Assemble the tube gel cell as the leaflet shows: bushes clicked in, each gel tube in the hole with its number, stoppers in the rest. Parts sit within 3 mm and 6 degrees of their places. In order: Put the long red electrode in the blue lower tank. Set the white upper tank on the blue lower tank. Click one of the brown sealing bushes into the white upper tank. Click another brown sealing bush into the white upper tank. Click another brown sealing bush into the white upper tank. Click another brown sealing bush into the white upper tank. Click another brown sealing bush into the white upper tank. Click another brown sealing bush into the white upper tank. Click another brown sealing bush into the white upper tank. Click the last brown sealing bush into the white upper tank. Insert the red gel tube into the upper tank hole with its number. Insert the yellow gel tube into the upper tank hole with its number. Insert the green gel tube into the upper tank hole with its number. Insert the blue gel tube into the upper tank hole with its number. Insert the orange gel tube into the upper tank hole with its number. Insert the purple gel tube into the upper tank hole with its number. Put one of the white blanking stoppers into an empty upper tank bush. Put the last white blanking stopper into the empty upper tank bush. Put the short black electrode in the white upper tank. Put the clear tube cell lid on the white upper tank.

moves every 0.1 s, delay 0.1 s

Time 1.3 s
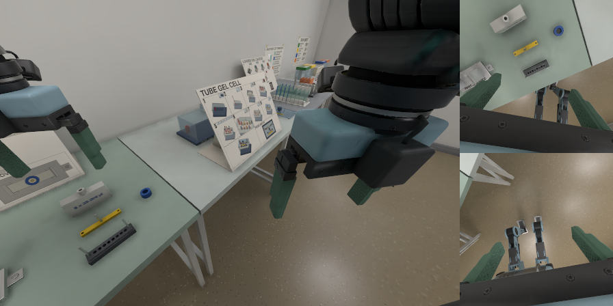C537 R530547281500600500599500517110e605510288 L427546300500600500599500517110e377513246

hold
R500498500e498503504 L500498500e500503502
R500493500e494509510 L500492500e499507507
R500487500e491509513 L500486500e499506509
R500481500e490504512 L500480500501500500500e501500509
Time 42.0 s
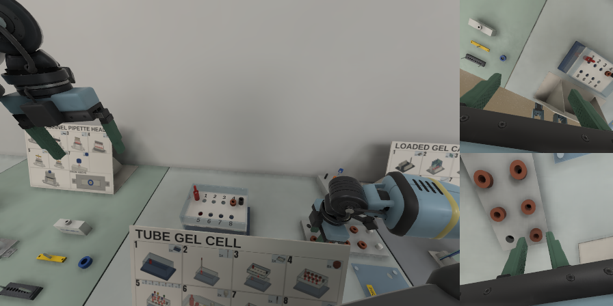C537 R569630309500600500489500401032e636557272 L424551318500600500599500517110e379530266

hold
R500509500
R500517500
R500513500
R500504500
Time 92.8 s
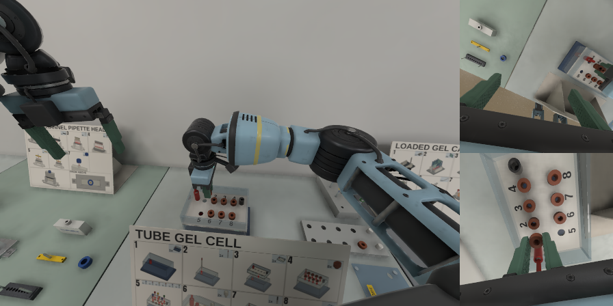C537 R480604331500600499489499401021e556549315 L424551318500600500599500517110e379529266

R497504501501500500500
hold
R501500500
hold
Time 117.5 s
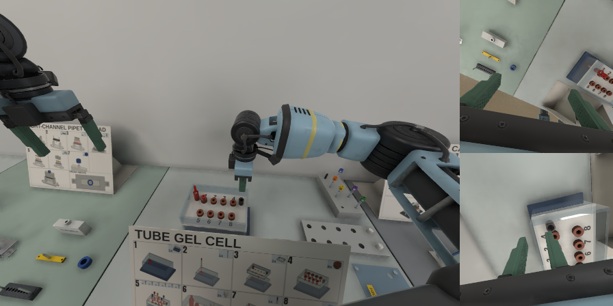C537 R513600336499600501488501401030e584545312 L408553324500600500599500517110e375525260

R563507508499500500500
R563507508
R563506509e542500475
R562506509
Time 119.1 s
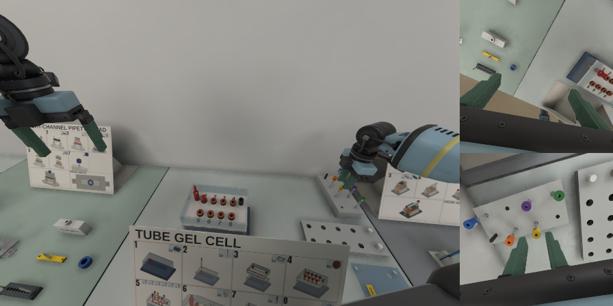C537 R608613350499600500488500401030e633550277 L408554324500600500599500517110e375525260

hold
R500500500
R500501500
R500506500
R500511500
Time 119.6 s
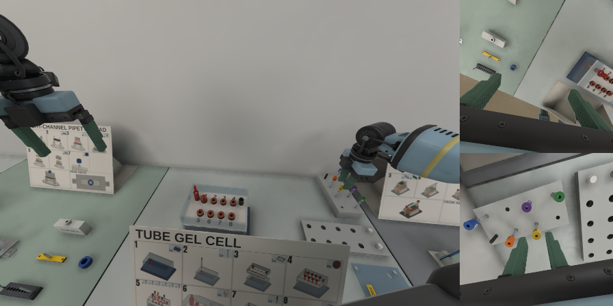C537 R608613350500600500488500401030e633550277 L408554324500600500599500517110e375525260

R501514500
R501513500
R500508499
hold
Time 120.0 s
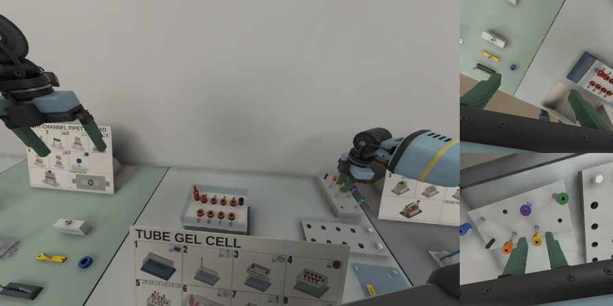C537 R609619350500600500488500401030e633552277 L408554324500600500599500517110e375525260

hold
hold
R500500500500500500470
hold
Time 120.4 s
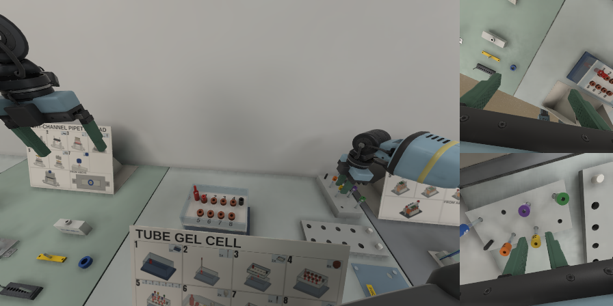C537 R608619350500600500488500401028e633552277 L408554324500600500599500517110e375525260

hold
hold
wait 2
R500493500
R500480500
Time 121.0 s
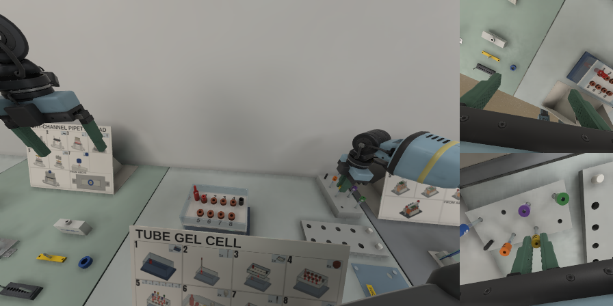C537 R608619350500600500488500401014e633552277 L408554324500600500599500517110e375525260

R500467500
R499457500
R492454499
R480455497
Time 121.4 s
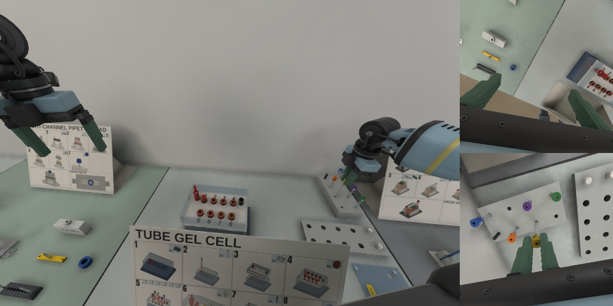C537 R608606350500600500488500401014e634549276 L408554324500600500599500517110e375525260

R464465495e493488510
R450479493e490490514
R442488492e487493517
R439491491e484495520
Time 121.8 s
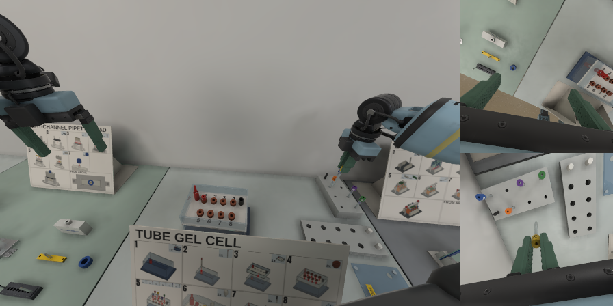C537 R594591348500600500488500401014e631545280 L408554324500600500599500517110e375525260

R438491491e481494522
R438492490
R439491491
R439491491
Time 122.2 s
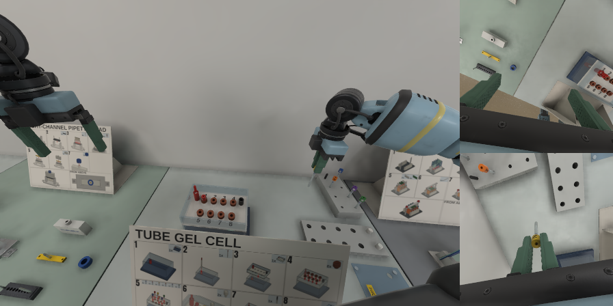C537 R568588343500600500488500401014e623542290 L408554324500600500599500517110e375525260

R438492490
R438492491e463490525
R438491491
R438491491501500500500
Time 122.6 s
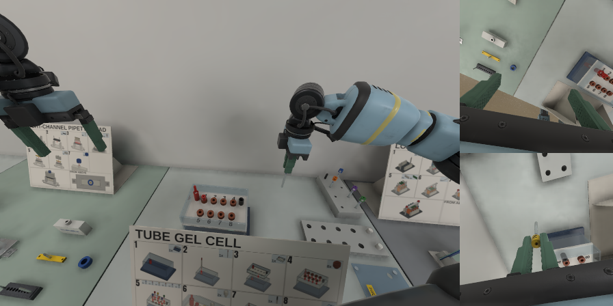C537 R542584339500600500489500401014e608539301 L408554324500600500599500517110e375525260

R439491491
R439491491
R439492491
R439492491e446491510
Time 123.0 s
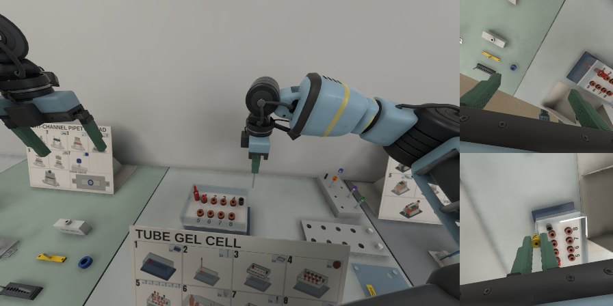C537 R515580335500600500488500401014e588535310 L408554324500600500599500517110e375525260

R442498491e448492506
R446508492
R461520494
R481527497
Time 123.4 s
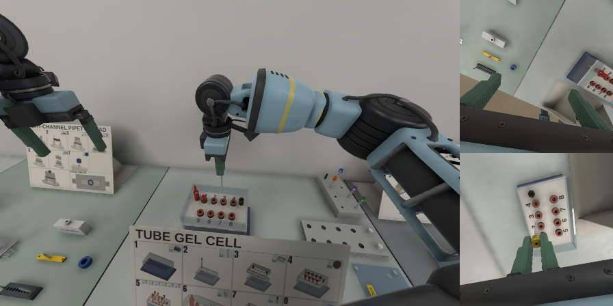C537 R490580331501600500489500401014e565533314 L408554324500600500599500517110e375525260

R496524500
R500512500
R500502500
hold
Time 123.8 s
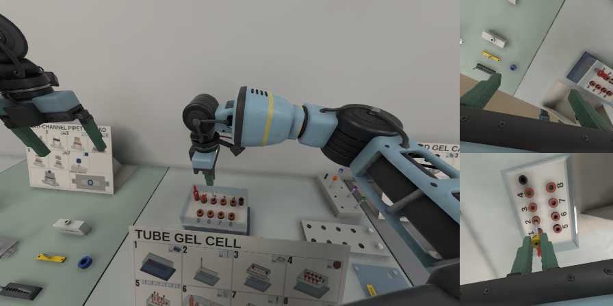C537 R485588330500600500489500401014e560537314 L408554324500600500599500517110e375525260

hold
R501505501
R501510501
R501515500
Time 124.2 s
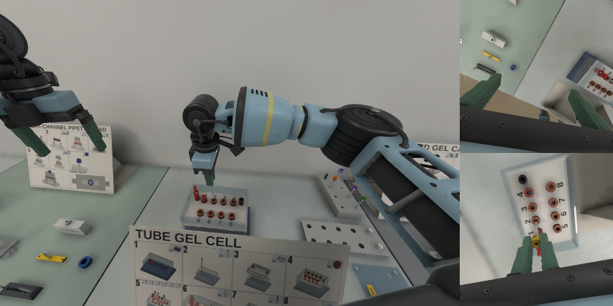C537 R485589330500600500489500401014e561538314 L408554324500600500599500517110e375525260

R500517500
R500524500
R500531500
R500534500
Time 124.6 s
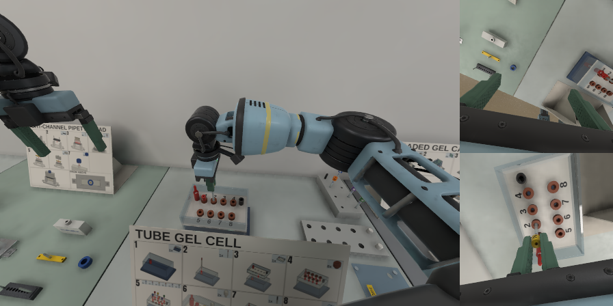C537 R485597330500600500488500401014e561542315 L408554324500600500599500517110e375525260

R501533500
R500524500
R500515500
R500507500
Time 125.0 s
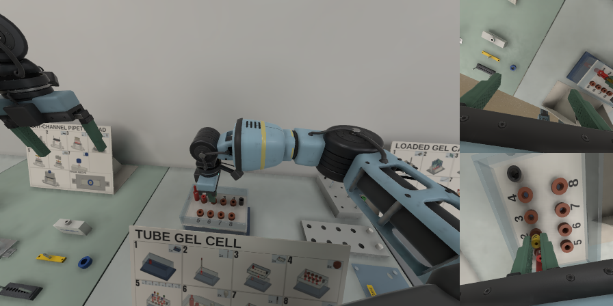C537 R485610330500600500488500401014e561549315 L408554324500600500599500517110e375525260

hold
hold
hold
R500502500500500500516
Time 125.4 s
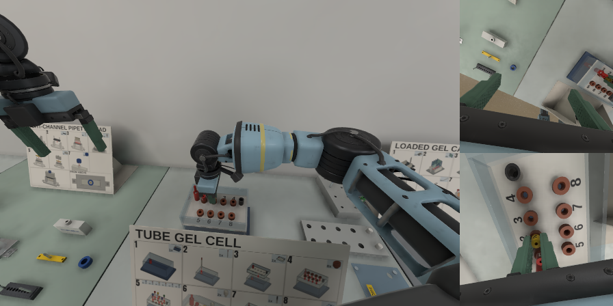C537 R485611331500600500488500401014e561550315 L408554324500600500599500517110e375525260

hold
hold
hold
R500491500
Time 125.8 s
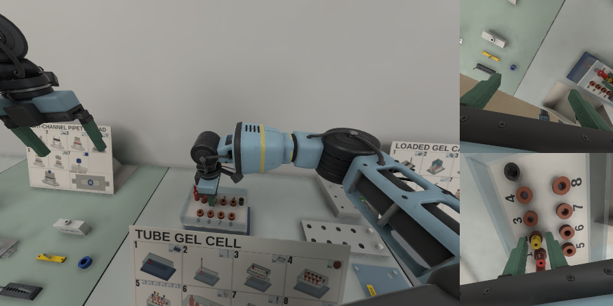C537 R485612330500600500488500401030e561550315 L408554324500600500599500517110e375525260

R500479500
R506469500
R518466500
R535475502
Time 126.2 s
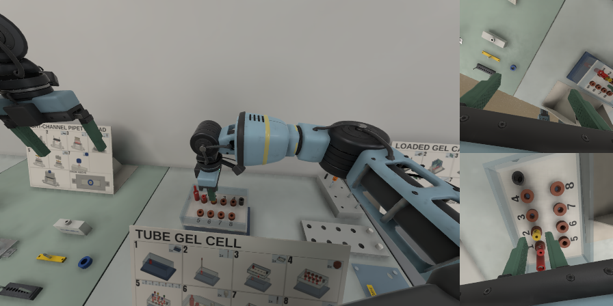C537 R487602330500600500489500401030e562546315 L408554324500600500599500517110e375525260

R551492502
R561504503e558500491
R565507503e560501486
R565506502e558502482
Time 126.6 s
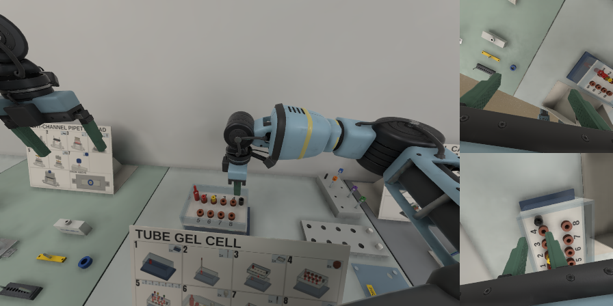C537 R509599332499600500488500401030e581543313 L408554324500600500599500517110e375525260

R564507502
R564507503
R564506503
R564507502499500500500
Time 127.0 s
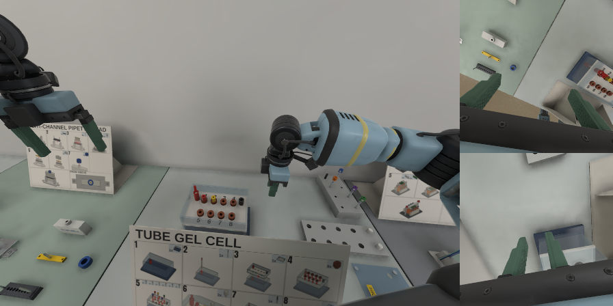C537 R537602333500600501488501401030e606545303 L408554324500600500599500517110e375525260

R564507503
R563507503e538501465
R564506503
R564506503
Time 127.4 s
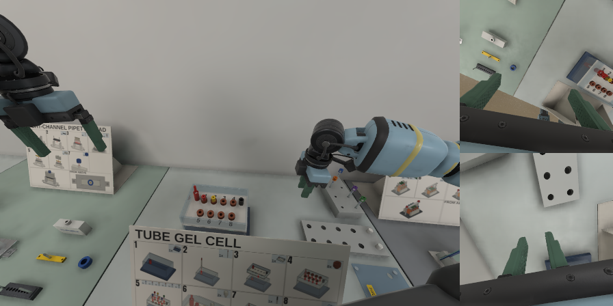C537 R564605334499600500489500401030e624547289 L408554324500600500599500517110e375525260

R564506503
R563507502
R564507502
R564506503500500500500
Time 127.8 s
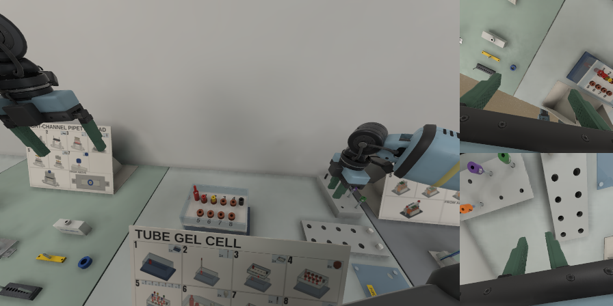C537 R592607335500600500488500401030e636548273 L408553324500600500599500517110e375525260

R564506503
R555508503
R539511502
R522510501
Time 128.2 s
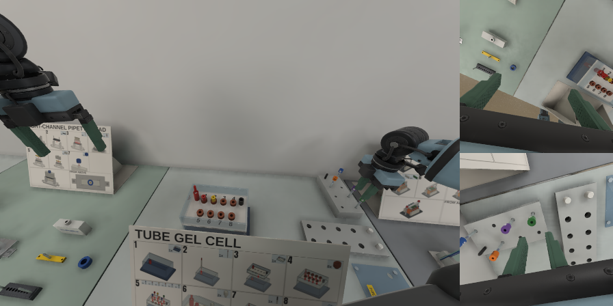C537 R617610337499600500488500401030e640549263 L408553324500600500599500517110e375525260

R509505500
hold
R499500500
hold
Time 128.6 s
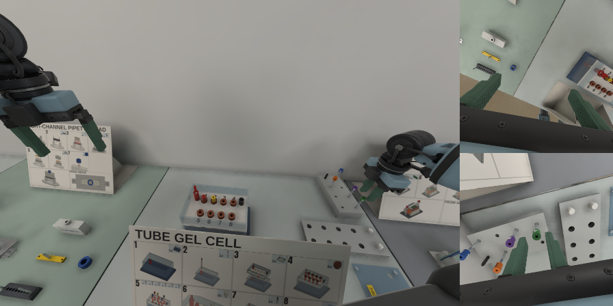C537 R621612337500600500488500401030e641550262 L408553324500600500599500517110e375525260

R499504500
R500509500
R500513500
R500514500
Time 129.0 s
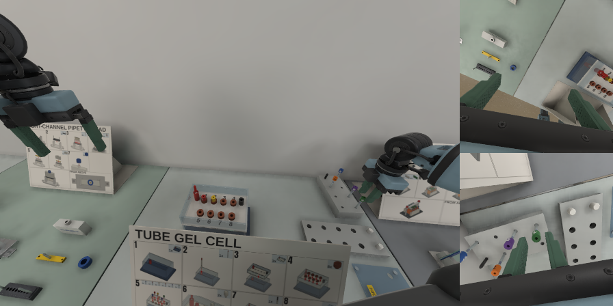C537 R621615337500600500488500401030e641550262 L408553324500600500599500517110e375525260

R500511500
R500506500
hold
hold
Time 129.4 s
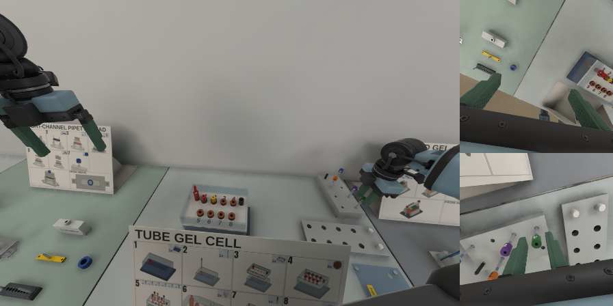C537 R621619337500600500488500401030e641551263 L408553324500600500599500517110e375525260

hold
hold
R500499500500500500470
hold
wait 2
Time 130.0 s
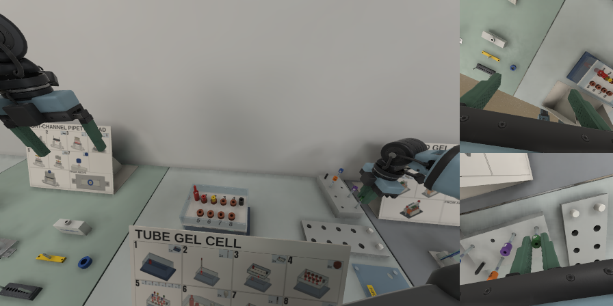C537 R621619337500600500488500401014e641551263 L408553324500600500599500517110e375525260

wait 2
R500498500
R500487500
R499473500
R498460500e501490499
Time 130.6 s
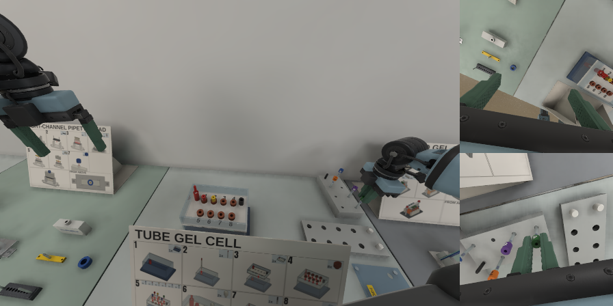C537 R621616337500600500488500401014e641550262 L408553324500600500599500517110e375525260

R495455500
R477461499
R456473497
R443481497
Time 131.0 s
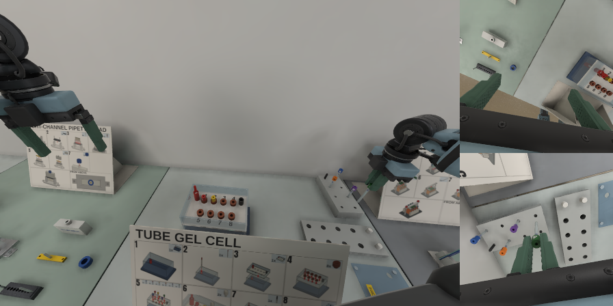C537 R616600337500600501488501401014e641547263 L408554324500600500599500517110e375525260

R438486496
R437488496
R437488496e482491530
R436488496e479489532
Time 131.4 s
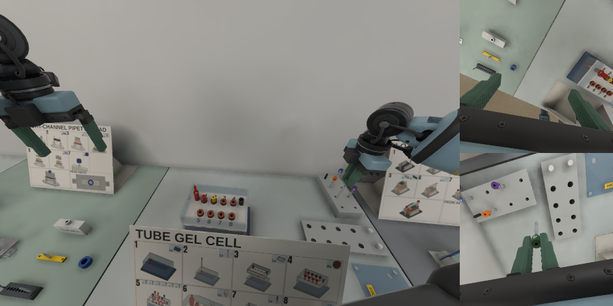C537 R591593335500600500489500401014e636546272 L408554324500600500599500517110e375525260

R436488496
R437489496
R437488496
R438489496500500500500
